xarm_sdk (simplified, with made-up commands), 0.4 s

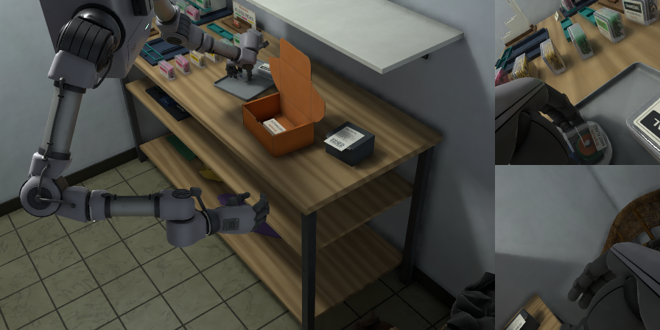R 387 -218 204, 25 93 -26, 97 -26 0, 26, tips 15 27 124, 22 67 126, 5 67 125, -13 67 122, -32 68 110. L 217 712 21, 10 10 -99, 73 -69 0, 48, tips 15 -16 124, 23 -78 125, 5 -79 125, -13 -73 122, -34 -73 109. Base. Camera 585 -1301 1205, -15 76 -63, 99 14 -6
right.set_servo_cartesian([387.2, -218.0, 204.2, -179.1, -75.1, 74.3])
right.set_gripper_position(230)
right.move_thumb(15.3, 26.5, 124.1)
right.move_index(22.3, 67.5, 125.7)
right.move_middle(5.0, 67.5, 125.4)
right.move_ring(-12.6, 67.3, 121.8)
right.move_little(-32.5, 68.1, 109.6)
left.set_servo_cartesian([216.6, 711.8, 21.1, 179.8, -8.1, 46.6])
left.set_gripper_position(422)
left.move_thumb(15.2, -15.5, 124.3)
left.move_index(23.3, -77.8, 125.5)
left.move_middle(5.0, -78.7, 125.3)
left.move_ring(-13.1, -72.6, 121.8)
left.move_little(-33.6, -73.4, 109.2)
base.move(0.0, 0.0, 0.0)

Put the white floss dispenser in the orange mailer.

right.set_servo_cartesian([387.2, -217.9, 204.2, -179.1, -75.1, 74.3])
right.set_gripper_position(228)
right.move_thumb(15.3, 25.7, 124.5)
right.move_index(22.4, 67.1, 125.8)
right.move_middle(5.0, 67.1, 125.4)
right.move_ring(-12.9, 67.2, 121.9)
right.move_little(-32.3, 68.2, 109.6)
left.set_servo_cartesian([217.1, 711.8, 32.6, 179.8, -8.1, 46.6])
left.set_gripper_position(289)
left.move_thumb(16.0, -29.1, 122.5)
left.move_index(22.3, -68.8, 124.4)
left.move_middle(5.0, -71.6, 124.3)
left.move_ring(-13.1, -70.6, 121.8)
left.move_little(-33.6, -71.4, 109.1)
